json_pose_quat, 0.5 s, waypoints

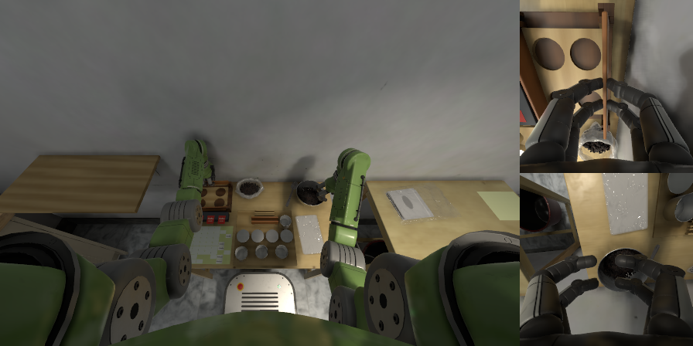R 456 -306 160, 0 0 -100, 8 100 0, 22, tips 18 -19 131, 18 19 131, -18 19 131, -18 -19 131. L 598 265 73, 2 1 -100, 100 1 2, 0, tips 19 5 145, 18 -10 146, -18 -9 146, -18 6 145. Base. Head 0 55. Camera 104 0 854, 57 0 -82, 0 -100 0
{"right": {"position": [0.456, -0.306, 0.160], "rotation": [0.002, -0.042, -0.999, -0.001], "gripper": 0.022, "thumb": [0.018, -0.019, 0.131], "index": [0.018, 0.019, 0.131], "middle": [-0.018, 0.019, 0.131], "ring": [-0.018, -0.019, 0.131]}, "left": {"position": [0.598, 0.265, 0.073], "rotation": [0.006, 0.702, 0.712, 0.010], "gripper": 0.000, "thumb": [0.019, 0.005, 0.145], "index": [0.018, -0.010, 0.146], "middle": [-0.018, -0.009, 0.146], "ring": [-0.018, 0.006, 0.145]}, "base": [0.000, 0.000, 0.000], "head": [-0.002, 0.959]}

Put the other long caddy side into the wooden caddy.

{"right": {"position": [0.457, -0.306, 0.159], "rotation": [0.003, -0.042, -0.999, -0.002], "gripper": 0.023, "index": [0.018, 0.020, 0.131], "middle": [-0.018, 0.020, 0.131], "ring": [-0.018, -0.020, 0.131]}, "left": {"position": [0.601, 0.264, 0.064], "rotation": [0.004, 0.704, 0.710, 0.009], "thumb": [0.019, -0.023, 0.126], "index": [0.018, 0.031, 0.116], "middle": [-0.018, 0.033, 0.114], "ring": [-0.018, -0.032, 0.117]}}
